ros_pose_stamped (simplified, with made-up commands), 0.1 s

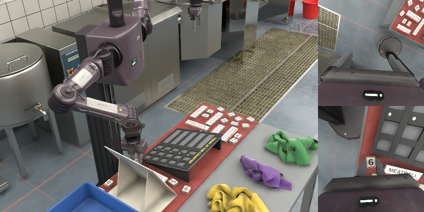R 240 -327 35, 0 7 -100, 100 2 0, 25. L 311 459 403, 0 0 -100, 0 -100 0, 110. Base. Camera 852 -1497 1145, -32 78 -53, 94 35 -6
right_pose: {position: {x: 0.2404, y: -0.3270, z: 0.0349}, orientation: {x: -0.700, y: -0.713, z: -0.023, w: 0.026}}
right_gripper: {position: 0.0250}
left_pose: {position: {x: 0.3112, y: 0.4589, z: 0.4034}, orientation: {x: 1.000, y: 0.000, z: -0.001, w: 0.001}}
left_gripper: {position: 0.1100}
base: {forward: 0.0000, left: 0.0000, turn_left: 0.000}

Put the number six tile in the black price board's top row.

right_pose: {position: {x: 0.2455, y: -0.3250, z: 0.0596}, orientation: {x: -0.716, y: -0.697, z: -0.025, w: 0.019}}
right_gripper: {position: 0.0159}
left_pose: {position: {x: 0.3109, y: 0.4590, z: 0.4034}, orientation: {x: 1.000, y: 0.000, z: 0.000, w: 0.001}}
base: {forward: 0.0000, left: -0.0002, turn_left: 0.000}
